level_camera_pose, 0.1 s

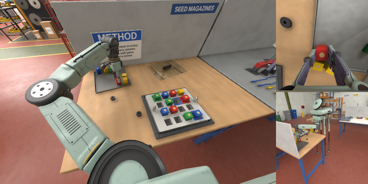R -149 435 531, 0 100 0, -48 0 88, 33. Base. Camera 498, 0 74 68, 100 0 0
R463609383500600500452500588033 B500500500

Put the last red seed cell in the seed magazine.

R463599382499600500452500587025
